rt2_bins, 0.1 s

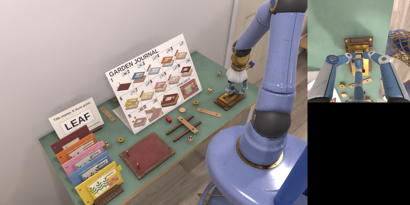R 263 -302 44, 0 -5 -100, -60 80 -4, 11, tips 0 -17 146, 15 10 146, -5 2 142. Base. Camera 44 602 908, 43 -55 -72, -83 -55 -8

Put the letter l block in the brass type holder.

0 128 128 128 128 128 128 255 128 125 129 131 132 130 128 128 128 128 128 128
